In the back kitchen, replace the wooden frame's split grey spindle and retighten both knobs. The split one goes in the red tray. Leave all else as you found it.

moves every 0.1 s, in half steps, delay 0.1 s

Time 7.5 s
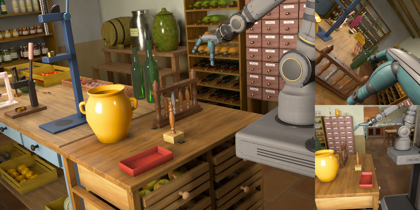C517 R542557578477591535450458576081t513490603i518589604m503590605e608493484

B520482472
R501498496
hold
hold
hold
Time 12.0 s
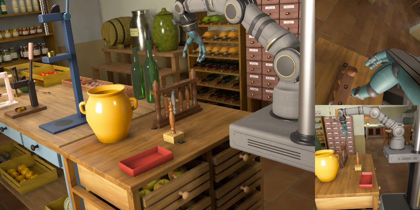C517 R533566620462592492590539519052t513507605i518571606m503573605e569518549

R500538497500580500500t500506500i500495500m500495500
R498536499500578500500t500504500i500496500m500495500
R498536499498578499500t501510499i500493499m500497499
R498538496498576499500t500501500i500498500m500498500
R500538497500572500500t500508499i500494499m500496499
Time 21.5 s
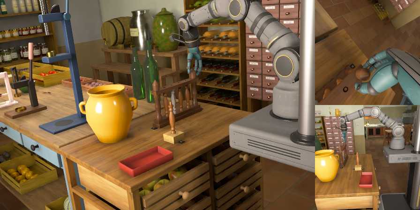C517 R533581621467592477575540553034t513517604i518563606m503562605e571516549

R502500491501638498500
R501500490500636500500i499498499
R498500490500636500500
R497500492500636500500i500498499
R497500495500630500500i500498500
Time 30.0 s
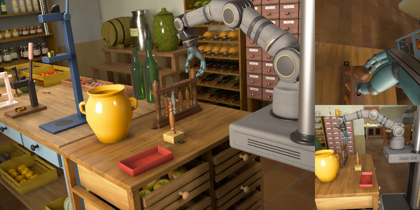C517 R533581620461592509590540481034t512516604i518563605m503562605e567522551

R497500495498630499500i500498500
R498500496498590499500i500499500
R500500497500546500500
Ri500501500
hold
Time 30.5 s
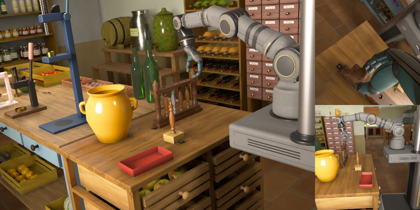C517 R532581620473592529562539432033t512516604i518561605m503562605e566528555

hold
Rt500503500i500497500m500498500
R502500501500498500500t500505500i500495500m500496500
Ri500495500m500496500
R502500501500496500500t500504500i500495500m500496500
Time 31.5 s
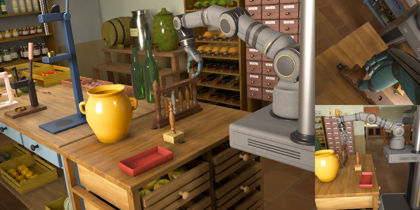C517 R533581620469592524572539443023t512521605i518559606m503553606e566527554

R503498508500390500500m500495500
R503498508500368500500m500494500e519458482
R502498510500358500500t501505499i500495499m500498499
R498498511502358501500t501513497i500489497m500496497
R495500512502356501500t502520494i500484496m501494496
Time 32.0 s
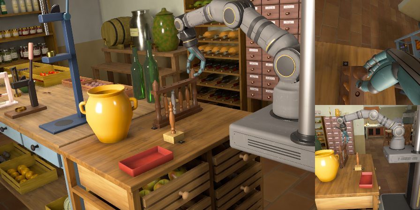C517 R533581620462592491590539520019t513524604i518560606m503551606e569519550

R491498511502356501500t502518494i499484495m501492496
R486498509502356501500
R483500507502356501500t503516495
R480500504500356503500i500484496
R479498503500356503500
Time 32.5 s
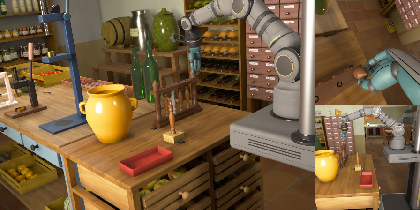C517 R534581621495592461514539591017t512526604i517559605m503551606e576513550

R477498499499356502500
R476500495499356502500
R477500490497358503500
R478500486497358503500
R480500483497356503500t506517494e522536535
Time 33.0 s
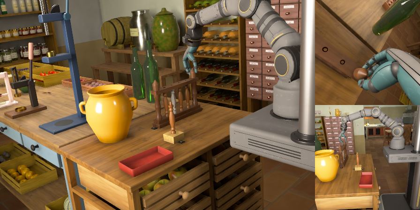C517 R534581622530592474433539563017t510525604i518558606m503551606e582517555

R483498480497356503500e514542536
R487498478496356502500
R490498478496356502500
R494498476497356500500t509519494i499488496
R498498477497356500500
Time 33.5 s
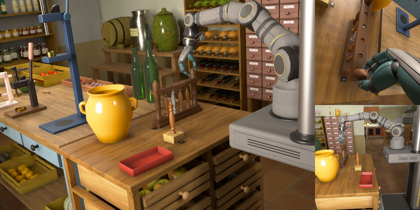C517 R532581622537592515413539470017t509523604i518556605m503550605e582526562

R501498480496356499500
R505498483497358497500
R508498485497358497500t509520493m501495497
R511496488498358499500
R511494491498362499500
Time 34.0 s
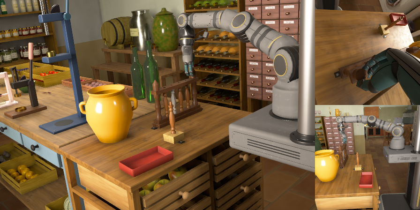C517 R532581620500592540497540408017t513523604i518556605m504548605e575534563

R511492494498382499500m500497499
R508490497498410499500
R507490498498448499500
R505492497498476499500t502520493m500499499
Rt501521493i499485496m500498499
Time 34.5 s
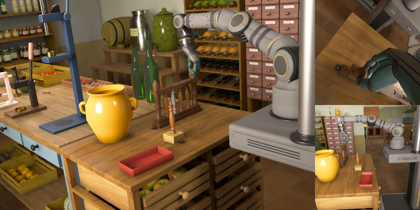C517 R532581620481592534543539419016t516524604i518557605m504547604e575533562

hold
hold
R503492500500504500500
R504484498500506500500
R505470497500510500500
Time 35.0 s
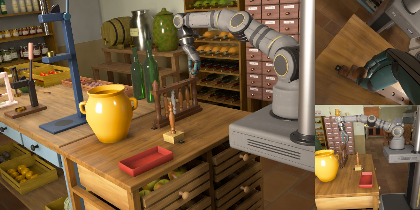C517 R533579620482592535543539419014t515526604i517558606m503547604e575532562

R508464494500516500500t500515495i501485496m500499501
R524470479500528500500t499512496i501487496m500500501
R541484462500542500500e580430490
R560496444500554500500t500513496i499486496
R570506431500564500500t502516495i499485496m500499499
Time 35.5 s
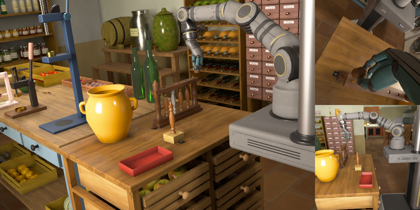C517 R539574614490592539523540411014t513526604i519558606m503547605e585522560

R574520427498570499500t502518494i499484495m500498499
R570538429497574500500t502519493
R560558441497572500500
R545580454497568500500t503518493i498483494
R535598466497564500500
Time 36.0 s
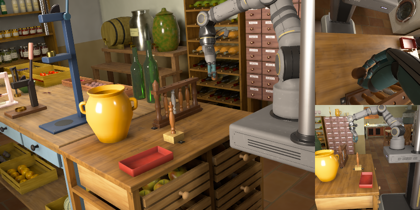C517 R554586600513592537470540413014t512527604i519558606m503547605e600508550

R527612476500562500500
R523618480500560500500
R519620482500560500500
R514612483499552502500
R512588489500538500500
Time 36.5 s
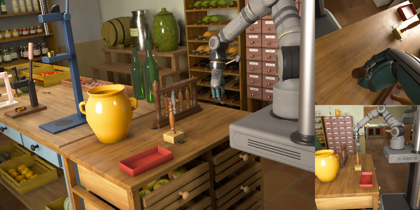C517 R559609595527592528437539433014t513527604i518558606m503547605e602511553

R508560494500520500500
R503540497
R500526500502502501500t503513496i499486496m501500500
R499518502t503512496i499487496
R500510500
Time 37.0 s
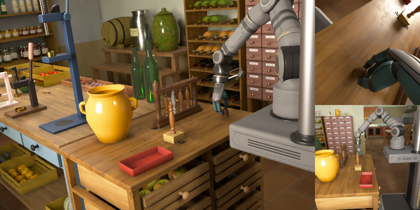C517 R560619594529592526431539439014t513526604i518558606m504547605e601515556

R500504500
Rt502516495i499486496m499500500
Rt502518494i499486496
Rt502520493i499484495
Rt503520493
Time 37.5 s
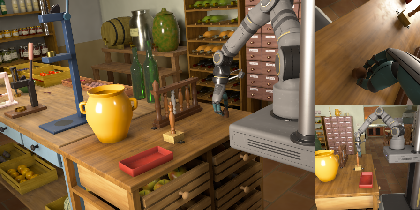C517 R560620594529592526431539439014t513525604i518557605m503547605e601515556

Rt502512496i499490497
Rt501502500i500498500
Rt500499500i500501500m500501500
Rt500499500i500502500m500502500
R500498500t500499500i500502500m500503500
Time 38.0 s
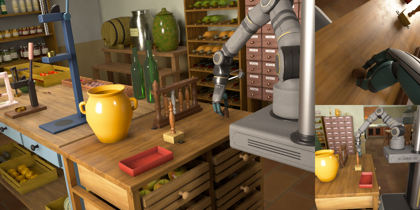C517 R560620594529592526431539439018t513523604i518558606m503547605e601515556

R500492500500504500500t500498500i500503500m500504500
R499478502500508500500t500493500i500507500m500511500
R499460502500514500500t500491500i500507500m500514501
R496440502500520500500t500494500i499504500
R489426498498528499500i499500500m500507500
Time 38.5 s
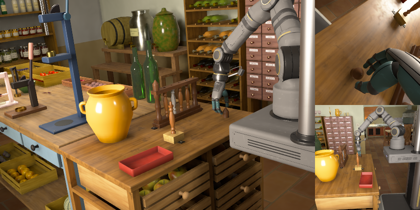C517 R560614594531592524427539444036t513515604i518566606m503561605e602511553

R473414498500538497500i500498500
R453406493500552494500i500498500
R436400492501564493500
R424398490499570492500
R421398490499572492500
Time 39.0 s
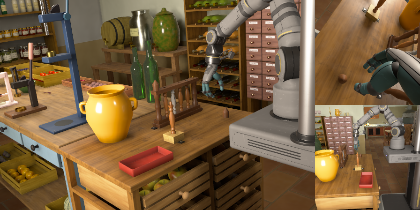C517 R550593592542590510413543477037t513515604i518564606m503564605e596503543

R423398491499572492500
R426398491501572493500
R426402491501574493500
R427412492501580493500
R427432495502592494500
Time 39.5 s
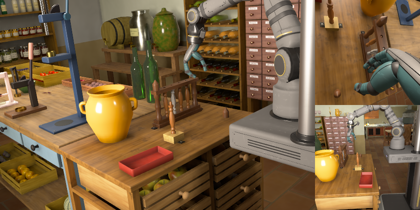C517 R533571589546588485416548527037t513515604i518564606m503564605e587500537

R429454496504602495500
R432474496505610497500
R436490497507616498500
R438500499508622499500
R439508497510626501500
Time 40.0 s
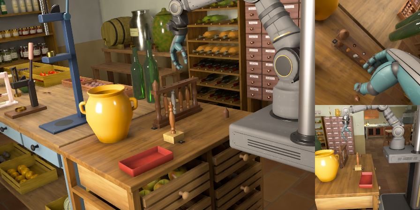C517 R518565587523588458466548581037t513515604i518564606m503564605e578503536

R437512496510628501500e451524502
R439514494510630501500
R437514493510630501500
R437514493510630501500
R438516491508628499500
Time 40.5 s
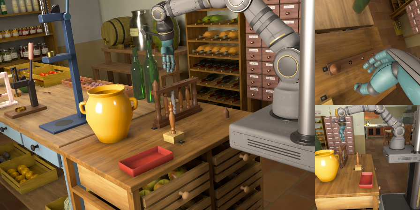C517 R502568586480591463550542576037t513515604i518564606m503564605e565510537

R448520492508624499500
R460528491507616498500
R475534492506608500500
R487542494503600500500
R497544495502592501500
